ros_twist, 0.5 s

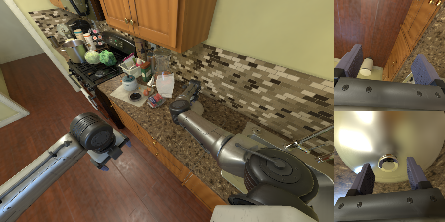R 422 -700 992, 0 0 -100, -17 -99 1, 62. L 443 -70 1232, 0 0 -100, 0 -100 0, 94. Base. Head -54 50. Camera 205 -62 1658, 37 -52 -77, -81 -58 0

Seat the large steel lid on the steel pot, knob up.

right_twist: {linear: {x: 0.004, y: 0.003, z: -0.046}, angular: {x: 0.00, y: 0.00, z: 0.00}}
right_gripper: {position: 0.062}
left_twist: {linear: {x: 0.000, y: 0.000, z: 0.000}, angular: {x: 0.00, y: 0.00, z: 0.00}}
left_gripper: {position: 0.094}
cmd_vel: {linear: {x: 0.000, y: 0.000}, angular: {z: 0.000}}
head: {pan: 0.00, tilt: 0.00}
